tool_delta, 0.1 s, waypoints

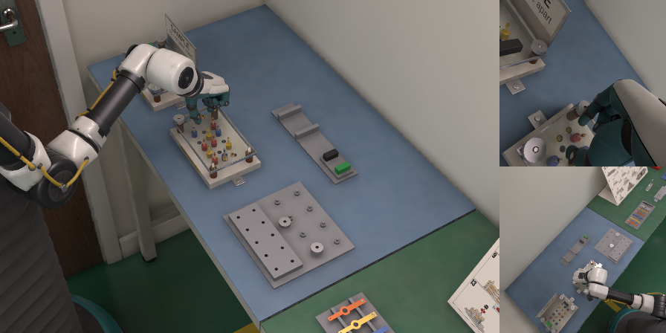R -105 1081 1153, 1 100 0, 57 0 82, 17, tips 15 23 124, 15 66 124, 7 44 75, -10 40 66, -21 39 60. Base. Camera 1145, 0 74 68, 100 1 0

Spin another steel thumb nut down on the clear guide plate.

R511502500500500500503t500500500i500507501m500500500r500500500l501499499 B500500500
